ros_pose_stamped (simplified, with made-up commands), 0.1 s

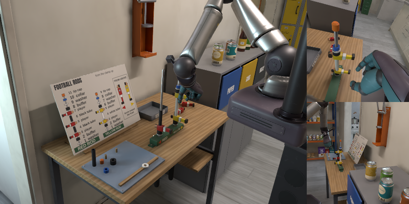R 392 106 202, 39 -1 -92, -2 -100 0, 16, tips 15 25 125, 15 68 125, 7 43 74, -10 40 66, -21 39 59. Base. Camera -320 895 652, 69 -60 -41, -64 -77 4
pose: {position: {x: 0.3921, y: 0.1056, z: 0.2015}, orientation: {x: 0.980, y: -0.011, z: 0.198, w: 0.003}}
gripper: {position: 0.0157}
thumb: {thumb_x: 0.0150, thumb_y: 0.0251, thumb_z: 0.1247}
index: {index_x: 0.0148, index_y: 0.0685, index_z: 0.1254}
middle: {middle_x: 0.0066, middle_y: 0.0431, middle_z: 0.0739}
ring: {ring_x: -0.0097, ring_y: 0.0404, ring_z: 0.0655}
little: {little_x: -0.0210, little_y: 0.0392, little_z: 0.0595}
base: {forward: 0.0000, left: 0.0000, turn_left: 0.000}

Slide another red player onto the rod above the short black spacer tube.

pose: {position: {x: 0.4075, y: 0.0468, z: 0.2349}, orientation: {x: 0.976, y: -0.104, z: 0.187, w: 0.024}}
gripper: {position: 0.0155}
thumb: {thumb_x: 0.0149, thumb_y: 0.0252, thumb_z: 0.1247}
index: {index_x: 0.0147, index_y: 0.0682, index_z: 0.1253}
middle: {middle_x: 0.0065, middle_y: 0.0433, middle_z: 0.0736}
ring: {ring_x: -0.0097, ring_y: 0.0404, ring_z: 0.0651}
little: {little_x: -0.0207, little_y: 0.0392, little_z: 0.0595}
